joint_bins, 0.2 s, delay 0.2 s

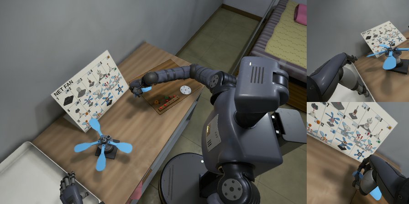R joints 20 52 -23 117 28 -90 67, 503 -344 128, -1 9 -100, 83 -55 -6, 3, tips 19 34 106, 18 58 108, 6 45 63, -10 43 56, -22 42 51. L joints 48 41 -46 64 120 -46 -56, 669 213 151, 16 -54 -82, -67 55 -50, 96, tips 15 12 123, 21 -106 124, 4 -106 125, -13 -107 122, -28 -104 102. Torso joints 723. Base. Camera 358 361 1088, 2 -57 -82, -99 -11 5

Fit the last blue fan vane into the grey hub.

148 103 113 118 117 112 134 1 128 128 128 128 128 128 128 128 128 128 128 128 128 128 128 128 128 128 129 128 128 129 255 128 128 128 128 128 128 128 128 128 128 128 128 128 128 128 127 128 128 128
